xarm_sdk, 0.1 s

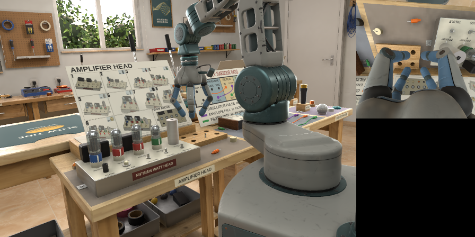R 450 -221 131, -1 1 -100, 86 50 0, 44, tips 0 -31 158, 31 0 157, 0 32 157, -31 0 158. Base. Camera -31 525 306, 57 -79 -22, -82 -58 -7
arm.set_servo_cartesian([450.0, -221.3, 130.8, 180.0, -0.8, 120.2])
arm.set_gripper_position(234)
arm.move_thumb(0.0, -31.4, 157.7)
arm.move_index(31.0, 0.0, 157.2)
arm.move_middle(0.0, 31.7, 157.1)
arm.move_ring(-31.3, 0.0, 157.6)
base.move(0.0, 0.0, 0.0)

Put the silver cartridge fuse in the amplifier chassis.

arm.set_servo_cartesian([444.9, -259.7, 103.7, 180.1, -0.2, 121.1])
arm.move_index(30.9, 0.0, 157.2)
arm.move_middle(0.0, 31.4, 157.0)
arm.move_ring(-31.1, 0.0, 157.1)
